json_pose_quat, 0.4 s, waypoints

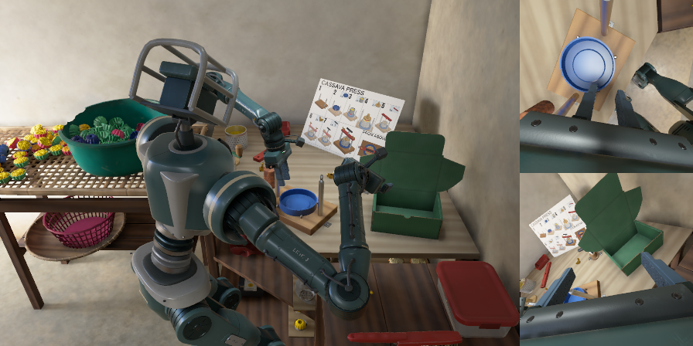R 465 -261 293, 82 33 -47, 21 -94 -28, 110. L 377 34 164, 11 -19 -98, -89 -46 -1, 32. Base. Camera -399 -959 986, 48 70 -53, 81 -58 -4
{"right": {"position": [0.465, -0.261, 0.293], "rotation": [0.178, -0.858, -0.025, -0.481], "gripper": 0.110}, "left": {"position": [0.377, 0.034, 0.164], "rotation": [0.053, 0.850, -0.516, 0.096], "gripper": 0.032}, "base": [0.000, 0.000, 0.000]}

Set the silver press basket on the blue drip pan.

{"left": {"position": [0.394, 0.100, 0.234], "rotation": [0.038, 0.907, -0.403, 0.114], "gripper": 0.045}}
